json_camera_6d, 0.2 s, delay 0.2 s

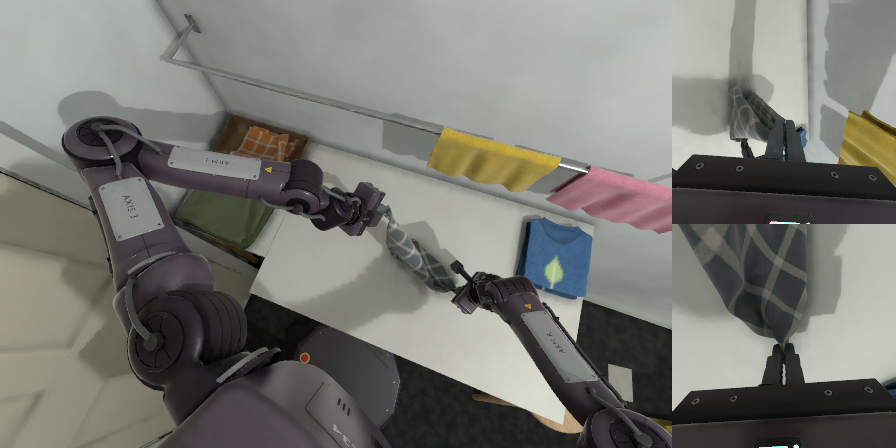R 367 201 894, 2 20 98, 69 -71 12, 3. L 108 -35 730, 57 -4 82, 45 -82 -35, 2. Base. Camera 988, -9 -32 -94
{"right": {"position": [0.367, 0.201, 0.894], "rotation": [-0.719, -0.678, 0.153, 0.695, -0.708, 0.124], "gripper": 0.003}, "left": {"position": [0.108, -0.035, 0.730], "rotation": [-0.685, -0.573, 0.450, 0.453, -0.819, -0.353], "gripper": 0.002}, "base": [0.000, 0.000, 0.000]}

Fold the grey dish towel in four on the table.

{"right": {"position": [0.359, 0.184, 0.834], "rotation": [-0.756, -0.646, 0.109, 0.654, -0.754, 0.065], "gripper": 0.001}, "left": {"position": [0.075, -0.042, 0.735], "rotation": [-0.707, -0.527, 0.471, 0.422, -0.849, -0.317], "gripper": 0.000}, "base": [0.000, 0.000, 0.000]}
